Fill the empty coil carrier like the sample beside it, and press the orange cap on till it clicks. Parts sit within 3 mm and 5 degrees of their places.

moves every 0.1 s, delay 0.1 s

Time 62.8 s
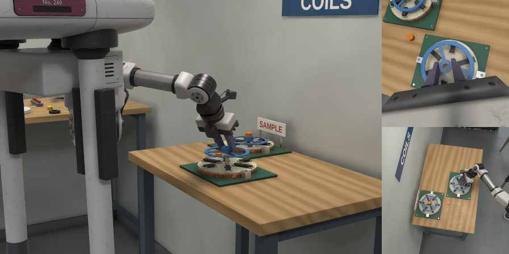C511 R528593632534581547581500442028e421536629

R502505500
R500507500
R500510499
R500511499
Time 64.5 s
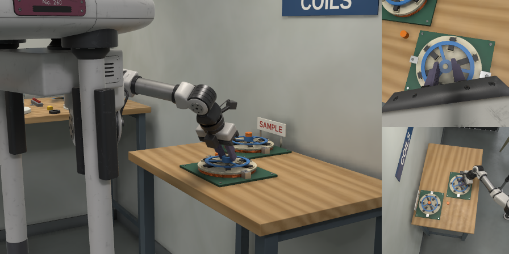C511 R528600632534581547581500441028e422540630

hold
hold
hold
hold
R500493500
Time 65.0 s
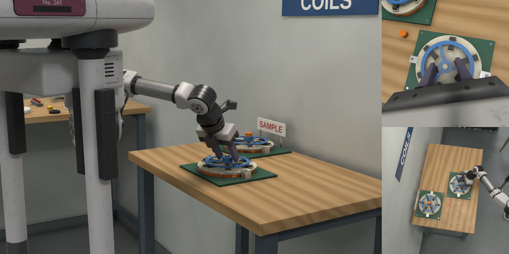C511 R528600631534581547581500441047e422541630

R500484502
R499475507
R497471515500499500500
R495473527500497500500
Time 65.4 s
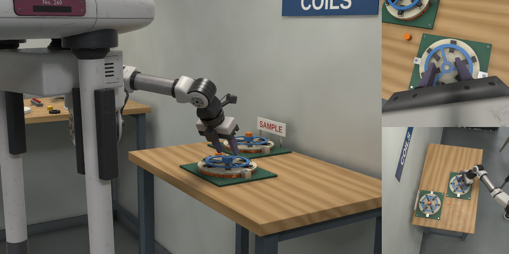C511 R528592633534581547581500441047e420536629

R494480537500497500500
R493490542500497500500
R492498544500497500500
R492505544500497500500
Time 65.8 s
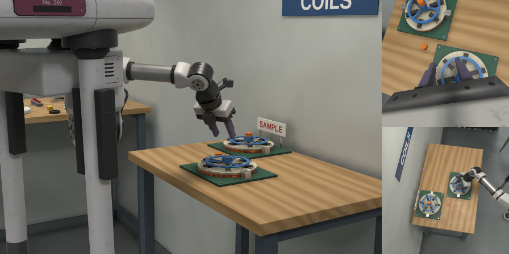C511 R525585649532582548583500445047e415536627

R492510543500498500500
R493514542500498500500
R493519541500497500500
R494523536501497500500
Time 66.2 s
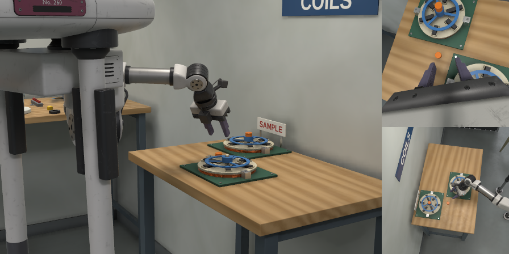C511 R522590667530582548585500448047e414542628

R495526529500497500500
R497523520500498500500
R498518511500498500500
R499512504
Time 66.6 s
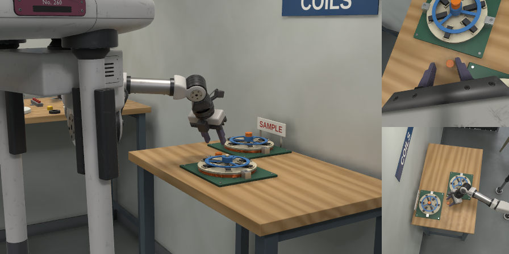C511 R520600678528582549587500451047e415547629

R500507501
hold
R500501500
hold
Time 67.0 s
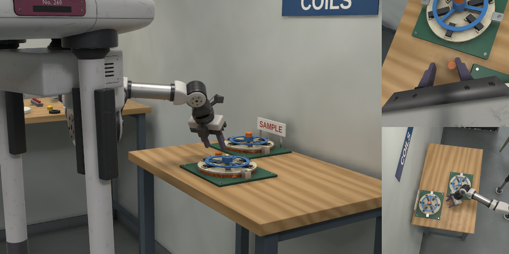C511 R520603679528582550587500451047e415548630

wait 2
R506497497501501500500
R512496495501502500500
R510498496
R503502499500501500500
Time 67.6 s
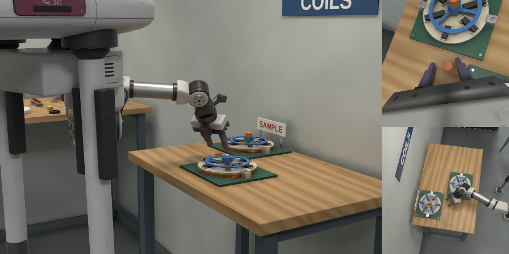C511 R523602677529582550587500450047e417548630

R500503500
R500502500
hold
hold
hold
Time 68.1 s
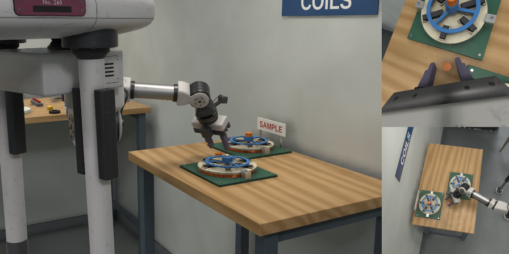C511 R523603677529582550586500449047e417548630

R500509500
R501517500499500499500
R501517500
R500511500500500500500
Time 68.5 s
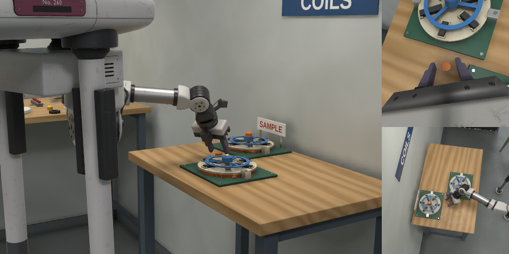C511 R523608677530582549586499449047e417552631

R500505500
hold
hold
R500501500500500500460
R500501500500500500460
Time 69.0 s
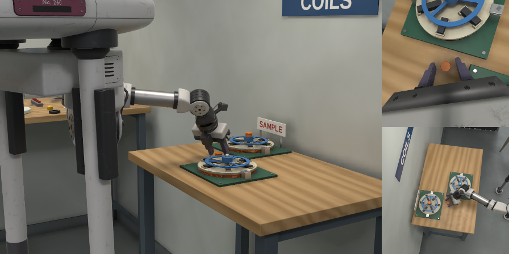C511 R523609677529582550586500449048e418552631

R500501500499500500460
R501501499499500499460
R502501499500500499472
hold
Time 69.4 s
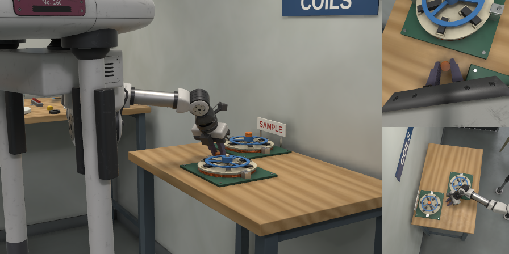C511 R523609677529582550586500450023e418552631

hold
hold
R500494499
R500486496
R501479486500502500500
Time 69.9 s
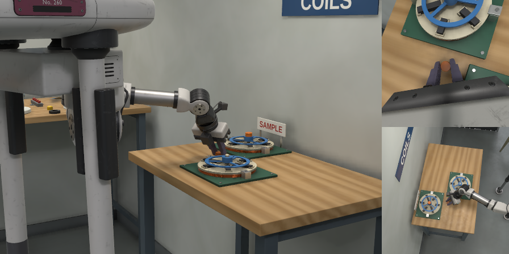C511 R523606677529582550586500450023e417551630

R502477474500504500500
R504477466500505500500
R504479463500506500500e497484496
R504482460500506500500e498484496
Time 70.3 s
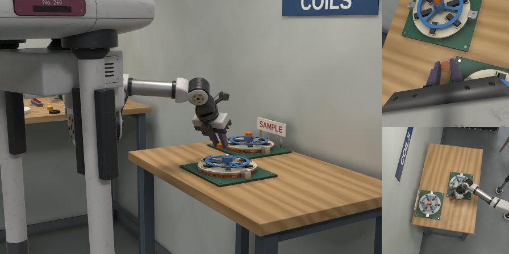C511 R525597664533582548583500444023e415545629

R504483459500506500500
R504486457500506500500
R504489457500506500500
R504494458499506500500
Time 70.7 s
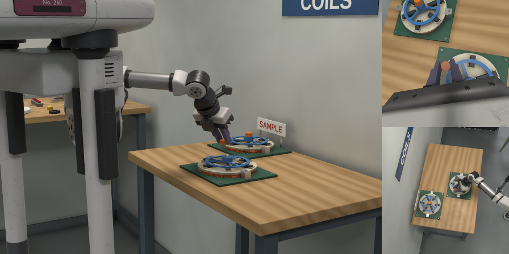C511 R526591646537581545578500437023e414540628

R505497462499505500500
R504501470500505500500
R503504478500504501500
R501505488
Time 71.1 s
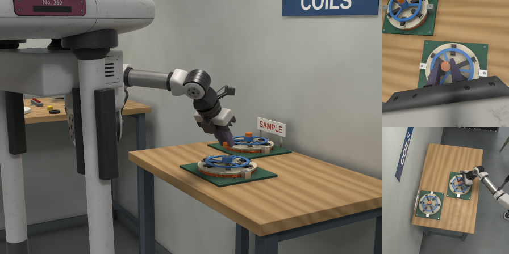C511 R528591632540581542573500432023e416539628

R500505496500501500500
hold
R500502501
hold
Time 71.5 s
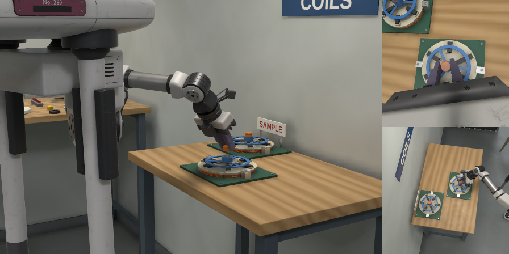C511 R528592631540581542572500431023e416539628

hold
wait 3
R500503499
R500506499
R500507499
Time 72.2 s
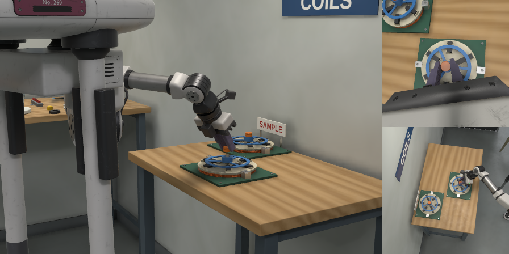C511 R528593631540581542572500431023e417540629

R500506500
R500505500
R500505500
hold
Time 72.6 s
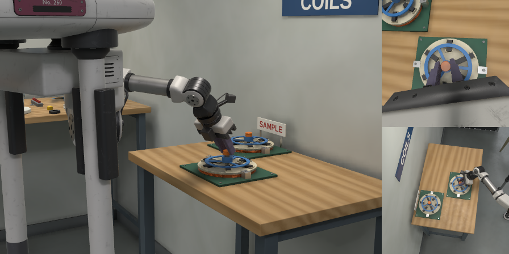C511 R528596631540581542572500431023e417541629

hold
hold
R501503500
R501507501
R502508502
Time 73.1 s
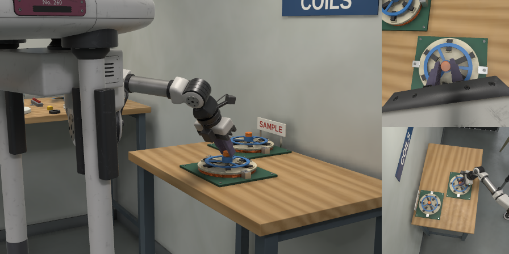C511 R528596631540581542572500431023e417542629

R502511502
R502514503
R503516503
hold
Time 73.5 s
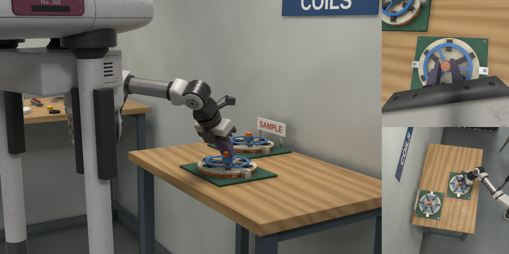C511 R528597631541581543572500431023e417543629

R503514503
R502510502
R501505501
R500501500
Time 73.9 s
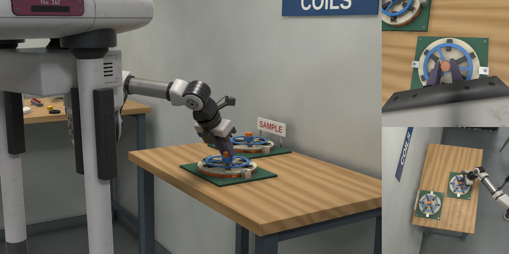C511 R528597631541581543572500431023e417542629

R500497500
hold
R500499500
hold
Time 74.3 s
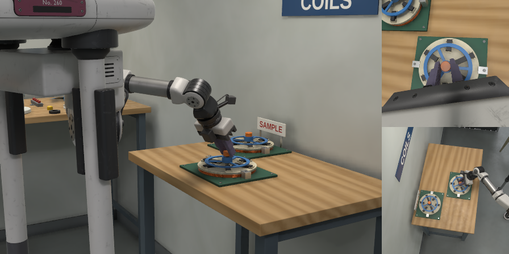C511 R528596631540582542572500431023e417542629

hold
R500499500500500500509
hold
R500499500
R500499500
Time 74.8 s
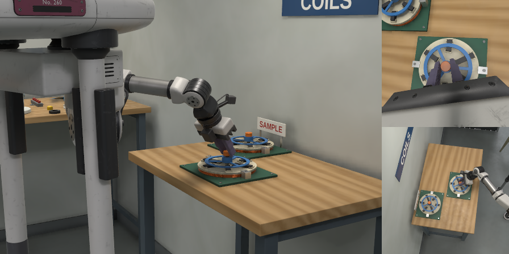C511 R528596631540582542572500431023e417542629

R500498500
R500497500500500500509
R500497500
R500498500
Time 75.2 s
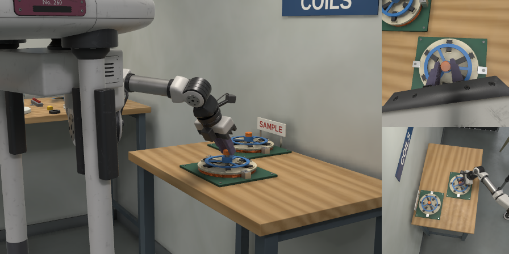C511 R528595631540582542572500431024e417541629

R500499500
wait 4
R500500500500500500490
R500499500
R500497500
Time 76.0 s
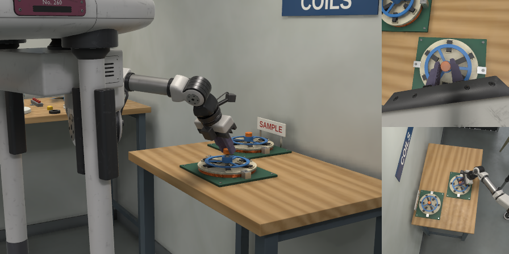C511 R528594631540582542572500431024e417541629

R500495500
R500495500
R500496501
hold
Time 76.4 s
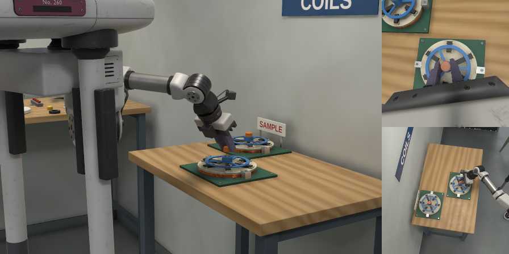C511 R528592631540582542572500431023e417540629

R500499500
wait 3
R500504500
R500508500
R500509500
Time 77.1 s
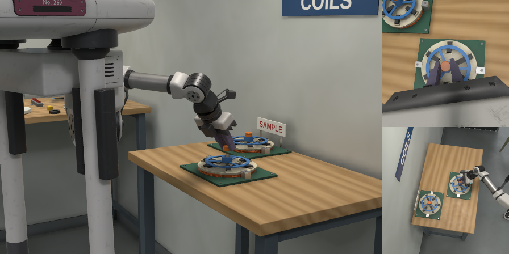C511 R528593631540582542572500431023e417541629

R500507500
R500505499e500499500
R500504499
R500503500
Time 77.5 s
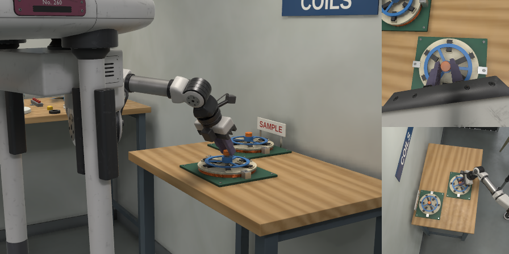C511 R528596631540582542572500431023e417541629

hold
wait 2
R500500500500500500510
R500500500500500500509
hold
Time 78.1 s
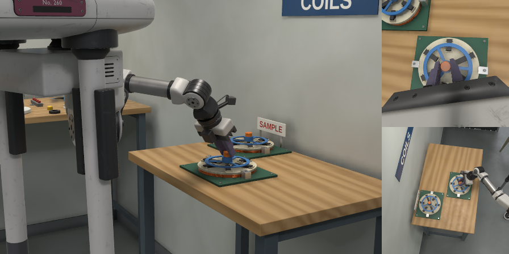C511 R528597631540582542572500431023e417541629

hold
hold
hold
R500496500
R500489501
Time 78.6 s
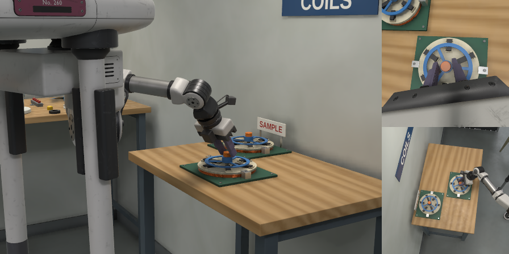C511 R528596631540582542572500431032e417541629

R500487501
R500491500
hold
hold
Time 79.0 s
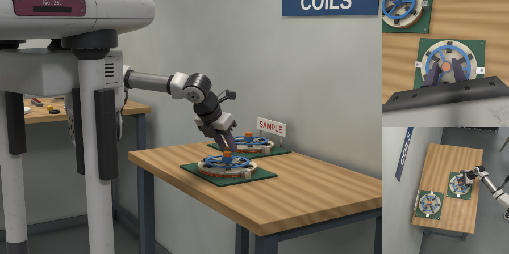C511 R528592631540582542572500431032e417539628

R500500501500500500468
hold
hold
hold
hold
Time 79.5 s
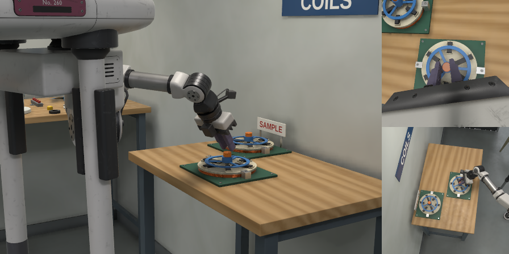C511 R528592632540582542572500431006e417539628

hold
R500501500
R500503500
R500505500
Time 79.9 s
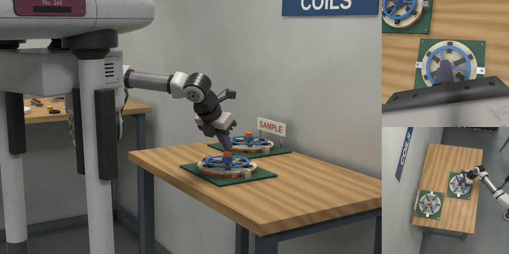C511 R528592632540582542572500431000e417539628

R501507500
R502508501
R502512502500500501500
R502515502
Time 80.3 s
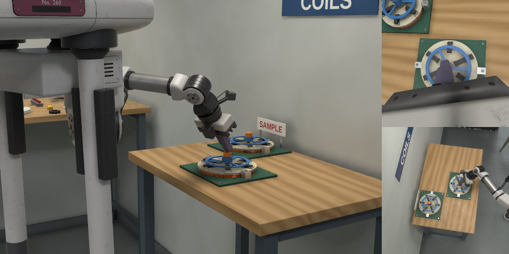C511 R528593632541581543572500431000e417540629

R502517502
R504518503
hold
hold
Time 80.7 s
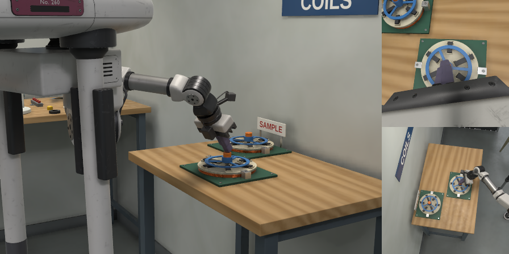C511 R528594632540580544572501431000e417540629

hold
R502512502
R501505500
R501501500
R501497499499500500529
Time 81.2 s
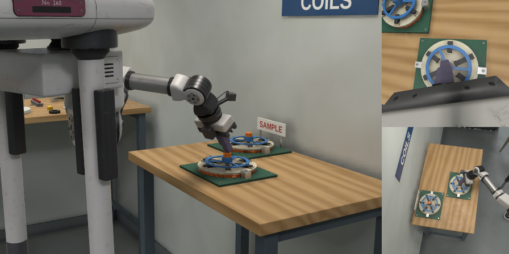C511 R528594632540581543572501431000e417540629

R501496499
hold
hold
hold
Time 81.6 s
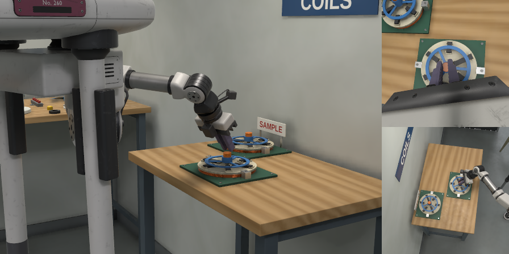C511 R528592631540581542572500431028e417539629

hold
R500501500
R499506500
R499511499
R500510499
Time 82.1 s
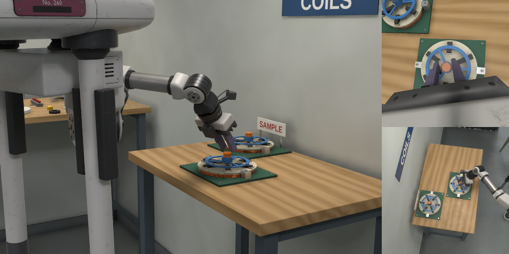C511 R528594631540581542572500431029e417540629

R500506500
hold
hold
R500500499500500500497
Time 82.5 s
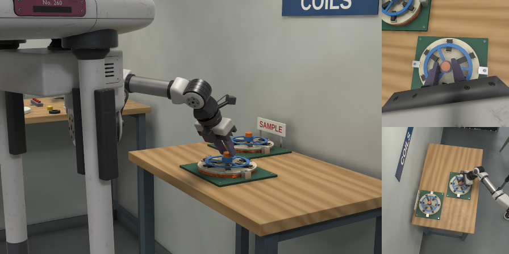C511 R528596631540581542572500431029e417541629

R500500499500500500496
R500500500
hold
R500500500500500500497
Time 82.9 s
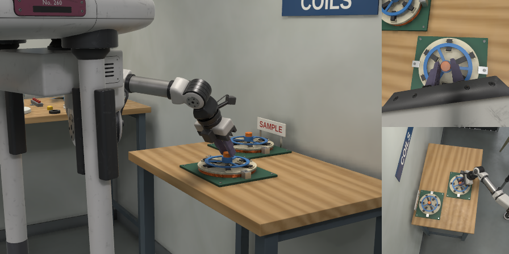C511 R528596631540581542572500431025e417541629

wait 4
R500499500500500500496
R500497500500500500509
R500496500
hold
R500495500
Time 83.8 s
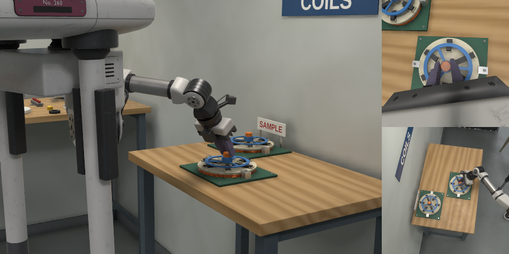C511 R528596631539582542572500431023e417541629

hold
R500498500500500500509
hold
hold
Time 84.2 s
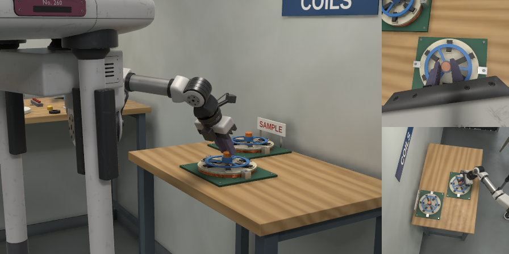C511 R528595631540582542572500431024e417541629

R500500500500500500536
R500499500
R500496499
R499490499
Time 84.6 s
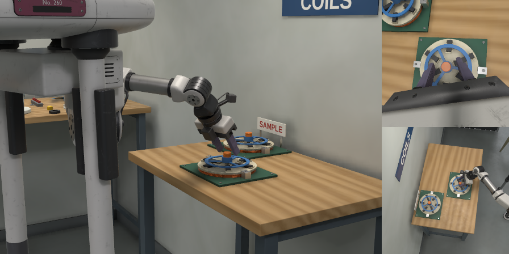C511 R528594631540582542572500431060e417540629

R498480498
R496471497
R493465493
R490463490
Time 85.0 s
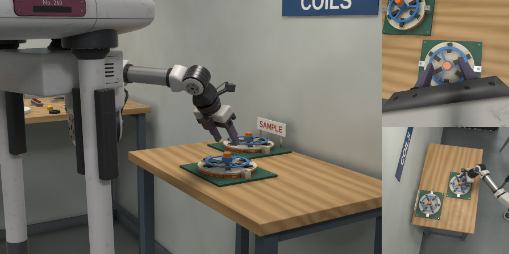C511 R526583630540582542573500431060e415535627

R489467489
R490474490
R493484493
R496492496
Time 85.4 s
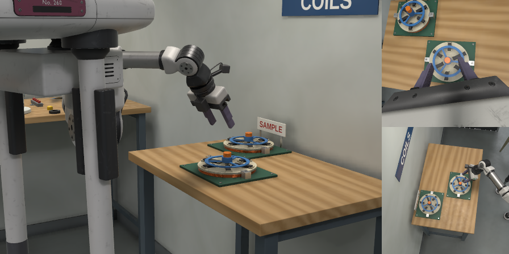C511 R522572625540582542572500431060e411530624

hold
hold
hold
hold
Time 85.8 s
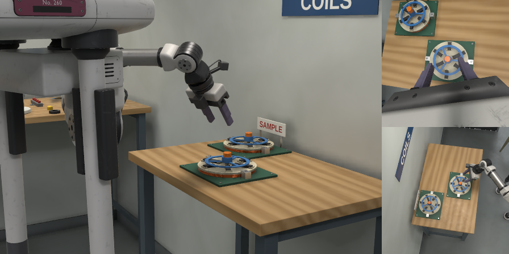C511 R522571625540582542572500431060e411530623

hold
hold
hold
hold
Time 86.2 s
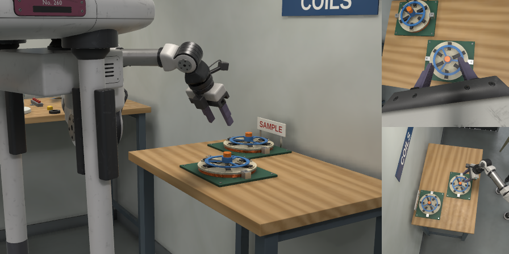C511 R522571625540582542572500431060e411530623

hold
hold
hold
hold
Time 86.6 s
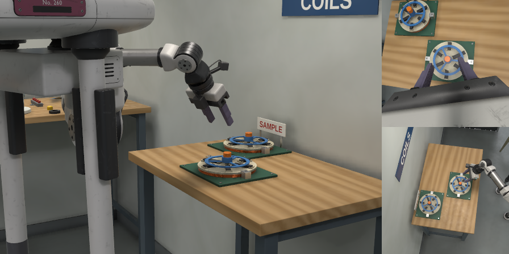C511 R522571625540582542572500431060e411530623

done
